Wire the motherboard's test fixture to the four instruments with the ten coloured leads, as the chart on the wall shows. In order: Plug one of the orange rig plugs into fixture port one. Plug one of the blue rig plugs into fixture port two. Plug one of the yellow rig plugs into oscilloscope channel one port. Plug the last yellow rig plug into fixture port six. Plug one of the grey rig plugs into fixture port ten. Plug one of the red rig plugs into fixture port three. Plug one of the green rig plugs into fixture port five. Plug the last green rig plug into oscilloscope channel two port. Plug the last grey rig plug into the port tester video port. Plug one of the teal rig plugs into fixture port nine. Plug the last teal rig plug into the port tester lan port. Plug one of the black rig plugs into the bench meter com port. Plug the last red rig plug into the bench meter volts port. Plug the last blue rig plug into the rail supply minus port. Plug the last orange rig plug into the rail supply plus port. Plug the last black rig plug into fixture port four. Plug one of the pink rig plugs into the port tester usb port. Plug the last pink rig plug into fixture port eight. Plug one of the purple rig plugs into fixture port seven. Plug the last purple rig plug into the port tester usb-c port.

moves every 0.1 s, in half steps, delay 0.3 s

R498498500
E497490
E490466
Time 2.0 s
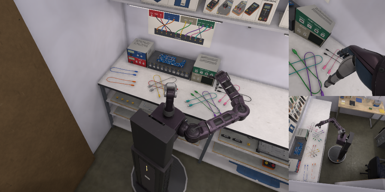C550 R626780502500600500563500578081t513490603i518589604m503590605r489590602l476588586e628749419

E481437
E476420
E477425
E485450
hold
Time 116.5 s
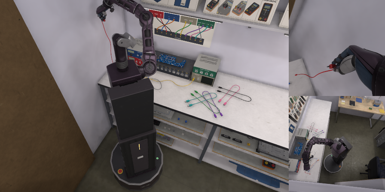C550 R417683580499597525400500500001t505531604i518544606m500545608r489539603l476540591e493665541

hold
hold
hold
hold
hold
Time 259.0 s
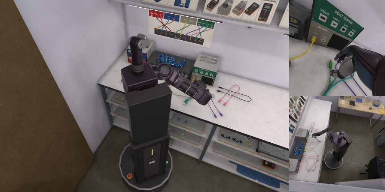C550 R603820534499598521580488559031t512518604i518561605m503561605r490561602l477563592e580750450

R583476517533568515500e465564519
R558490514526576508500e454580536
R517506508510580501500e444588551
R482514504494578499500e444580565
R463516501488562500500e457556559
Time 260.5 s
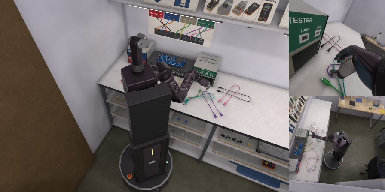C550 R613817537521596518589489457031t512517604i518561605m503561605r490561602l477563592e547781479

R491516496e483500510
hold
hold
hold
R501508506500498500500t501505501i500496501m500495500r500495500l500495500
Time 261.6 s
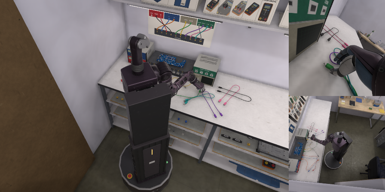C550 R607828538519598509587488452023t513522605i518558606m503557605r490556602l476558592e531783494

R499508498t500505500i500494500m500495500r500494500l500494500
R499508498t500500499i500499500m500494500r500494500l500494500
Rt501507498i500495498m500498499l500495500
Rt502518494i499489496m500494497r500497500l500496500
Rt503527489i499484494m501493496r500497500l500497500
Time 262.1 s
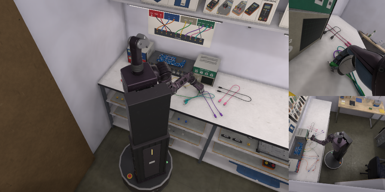C550 R607832539519598510587488453010t513527605i518550606m503550606r490547603l477550592e532782497

Rt503528488i499484493m501492496
hold
Rr501495498
Ri498484494r501496498
hold
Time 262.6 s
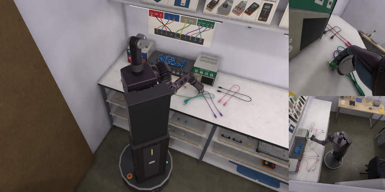C550 R607832539518598510587488453008t513528605i518549606m504548605r489543603l477544592e532782497

hold
hold
R503486493
R511464491
R536440494503500505500e506490522
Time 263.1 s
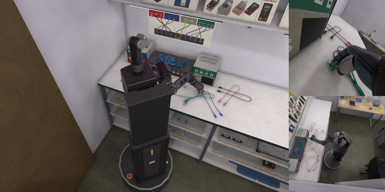C550 R607832539518598510587488453007t513528605i521548606m504548605r490542603l477543592e532782497

R559430501507500515500t501521492i496488495m499494497r500497499l500499500e524470558
R574430518516502537500t502522492e557438592
R563442529524500558500t502525490i496486494m500493497e580412603
R497468530531500566500t502522492i498487495e539418598
R424498521529500559500t502524490i498485494r501497499e476442583
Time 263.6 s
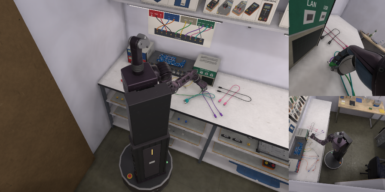C550 R614823538514598512588493452008t513528605i521548606m504548605r490542602l477543592e533780501

R388520513522502543500t502527489i499484494m500492497e439464566
R396530510513502529500t503528488i499483493r501496498e443472549
R434534510507500515500e465478531
R465534512501500506500l500499500e484484519
R485522507e496492509
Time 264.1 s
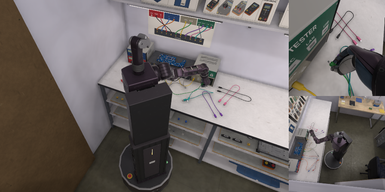C550 R608818544470589534579543456007t513528605i517549606m503548605r490541603l477542592e536764523

Rt502526489i496484493r500497498
R497498499500500500500t501521492i496487495m501493497
Rr500498499
Ri500486495
hold
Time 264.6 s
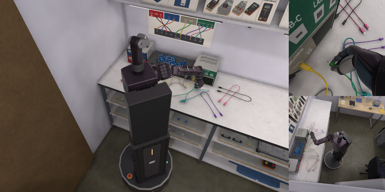C550 R599824547464586536575550457007t514528605i519549606m503548606r490541602l477542592e531761527

hold
R501498497
hold
hold
hold
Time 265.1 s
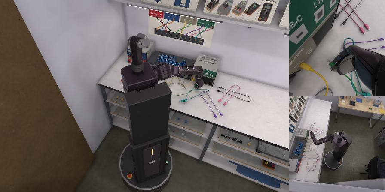C550 R599824547464586536575550457008t514528605i518549607m503548606r489541602l477541592e531761527

R503498512e512488509
R511498529502500499500e521476515
R517498543503500498500e532474513
R519498547503500498500
R519496542
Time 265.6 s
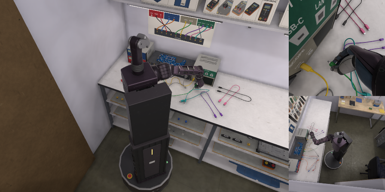C550 R600824548464586537575550457008t514528605i518549607m503548606r489541602l477541592e532760528

R517496534502500499500
R510498524
R505498516
R502498508
R501498506502500499500
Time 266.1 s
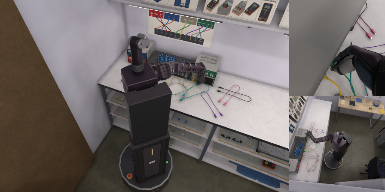C550 R605824558464585538576550458008t514528605i518549607m503548606r489541602l477541592e540756529

R503500505
R505500504
R505500504t502525490i499485494r501497498
Rt503527489i498484494m501492497r501496498
Rt504529487i498483493m501492496
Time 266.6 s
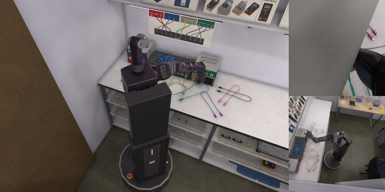C550 R606824561465585538576550459008t513528605i518548606m503548606r489542603l477541592e542755529

Rr501496498
R501498502t504530487m500491496
Rt505533484i498481491m500490495
R501498506t506537481i497479490m500489495r501495498
R504498510t506538479
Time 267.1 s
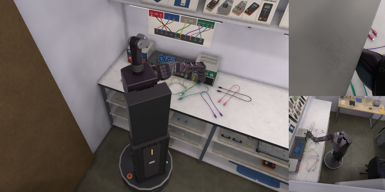C550 R606824561465585538576550459007t512528605i519547606m504548606r489543602l477541592e543755528

R505498511i499478489m501489494
R506498513l500499500
R507498515
R508496516
R505498516
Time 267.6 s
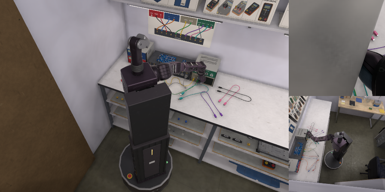C550 R606824561464585538576550459007t511528605i517547606m503548606r490542603l477541592e544754528

R503498512
hold
hold
hold
R499498503t507534483i500481491m501490495r500497498l500502500
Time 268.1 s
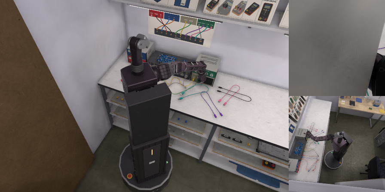C550 R607824563464585538576550459007t509528605i516547606m503548606r490543603l476540592e546754527

R498498497t505516494i501497498m500501499r500507500l498511501
R497498495t503494499i501512499m500514500r500519500l499522501
R498498492t503484500i501516499m500517499r500521500l500522500
R498496489t503482500i500518499m500515499r500517499
R498492489i500510500m500507500r500508499l501507499
